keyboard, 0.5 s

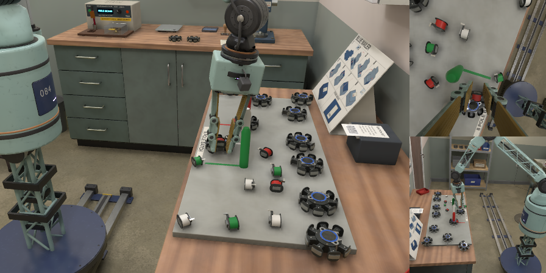R 53 467 858, -13 99 4, -99 -13 -7, 30. Base. Camera 1384, 1 46 89, 100 -1 0

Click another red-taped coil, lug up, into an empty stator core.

> d2 f9 w5 j3 x30
